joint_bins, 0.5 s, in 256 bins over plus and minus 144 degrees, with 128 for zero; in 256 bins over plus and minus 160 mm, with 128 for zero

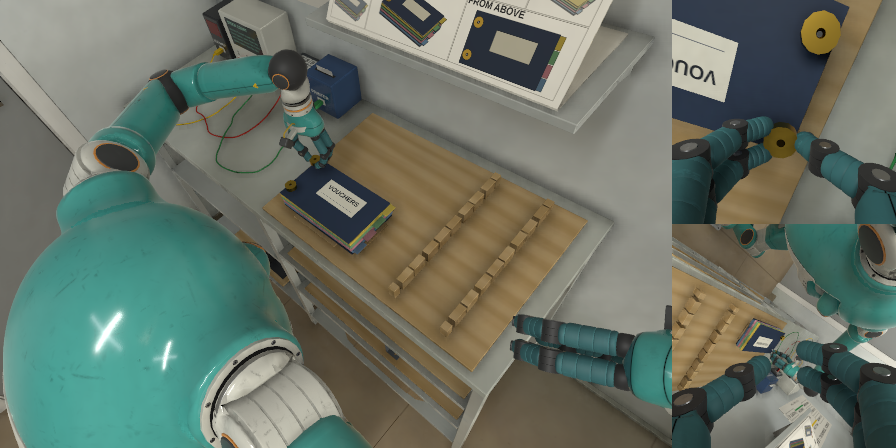R joints 2 88 58 100 -27 110 85, 287 -368 363, -14 79 -60, -65 39 66, 19, tips 0 -19 145, 12 18 146, -12 18 147. L joints 71 66 -37 119 -99 103 172, 444 227 86, 1 0 -100, -32 95 0, 15, tips 0 16 145, 12 -16 146, -12 -16 146. Torso joints 400. Base. Camera 94 -389 786, 30 51 -81, 72 -67 -16

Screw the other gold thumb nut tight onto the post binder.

128 128 128 128 128 128 128 39 128 128 128 128 128 128 128 128 128 128 129 126 128 128 126 128 1 128 128 128 128 128 128 128 128 128 128 128 128 128
